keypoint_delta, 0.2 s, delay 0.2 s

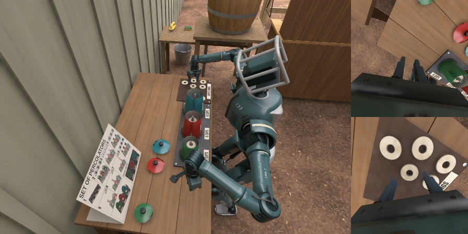R 152 1050 1417, 0 100 1, 84 0 54, 69. L 69 881 426, -1 100 0, -25 0 97, 24. Base. Camera 1103, 0 72 69, 100 0 0

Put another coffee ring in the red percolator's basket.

R500528500 L500500500499500504501500496 B500500500
